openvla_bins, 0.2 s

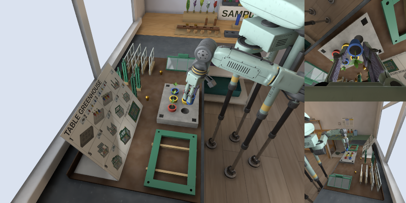R 182 -31 891, -7 64 76, -71 51 -49, 41. Base. Camera 750, -2 -72 -69

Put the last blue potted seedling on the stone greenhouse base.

119 141 138 128 121 121 68 128 128 128
